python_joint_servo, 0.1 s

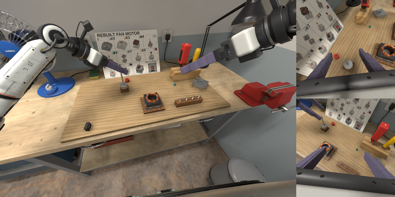R joints 95 74 -62 125 -88 74 24, 473 -232 1152, 61 35 -71, 50 -87 0, 128. L joints 72 33 -50 85 -101 71 -11, 637 78 1068, 44 -59 -68, -81 -59 0, 90. Torso joints 358. Base. Camera 150 -10 1329, 69 -9 -72, -12 -99 0
right.servo_j([1.657, 1.297, -1.086, 2.185, -1.530, 1.296, 0.425])
right.gripper.move(0.128)
left.servo_j([1.262, 0.571, -0.878, 1.476, -1.755, 1.235, -0.197])
left.gripper.move(0.090)
torso.move(0.358)
base.move(0.000, 0.000, 0.000)

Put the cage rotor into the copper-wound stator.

left.servo_j([1.253, 0.574, -0.879, 1.478, -1.758, 1.227, -0.200])
